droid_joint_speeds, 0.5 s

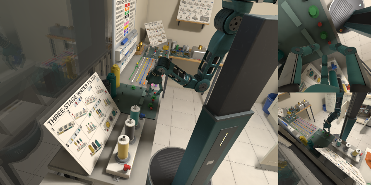R joints -79 0 121 -40 -107 -120, 203 274 113, -1 0 -100, -100 -3 1, 34, tips 0 -26 152, 21 12 152, -22 13 152. Torso joints 789. Base. Camera -564 664 697, 77 -30 -56, -31 -95 9

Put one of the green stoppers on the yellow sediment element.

[0.05, -0.10, -0.32, 0.03, 0.27, 0.33, 0.76, 0.000, 0.000, 0.000, 0.000, 0.000, 0.000, 0.000, 0.000, 0.000, 0.000, 0.000, 0.000, 0.000]
